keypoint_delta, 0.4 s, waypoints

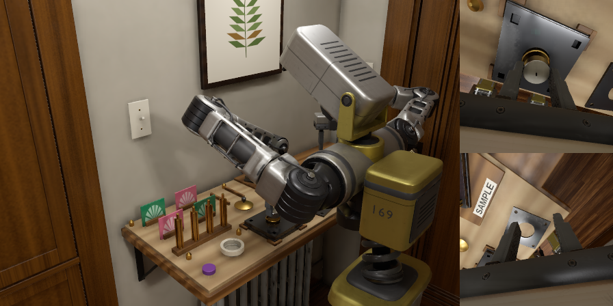R 336 519 1324, 0 100 0, 100 0 0, 48. L 121 627 1092, 0 100 1, 64 0 77, 37. Base. Camera 702, -1 37 93, 100 2 0

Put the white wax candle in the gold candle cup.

R500500500 L497506501499500495505499502 B500500500
